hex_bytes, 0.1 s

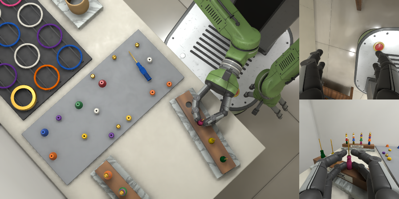R 140 1293 133, -49 -1 -87, -87 1 49, 8, tips 18 -12 147, 18 12 147, -18 13 147, -18 -13 147. L 427 1753 246, 18 98 -11, -79 20 57, 126, tips 18 74 147, 18 -74 147, -18 -74 147, -18 74 147. Base. Camera 2146, 0 99 14, 100 0 0

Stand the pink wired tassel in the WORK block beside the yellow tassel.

800800800800800800F0280080080080080080080080080080080D800800800800800800800000800800800800800800800800800800800800800800800
